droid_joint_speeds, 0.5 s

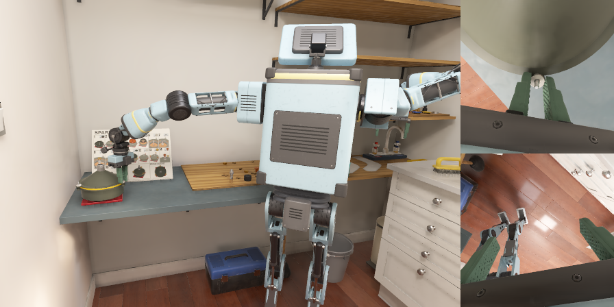R joints -20 116 29 126 108 -76 46, 326 -349 1117, 0 0 -100, 0 -100 0, 110. L joints 95 133 -134 46 125 -60 -10, -268 780 899, -1 -1 -100, 100 -6 -1, 18. Torso joints 520. Base. Camera -1239 -135 1359, 90 36 -25, 38 -93 3

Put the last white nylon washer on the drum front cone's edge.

[0.00, 0.00, 0.00, 0.00, 0.00, 0.00, 0.00, 0.00, 0.01, 0.00, 0.00, 0.00, 0.00, 0.00, 0.00, 0.70, 0.000, 0.000, 0.000, 0.000]
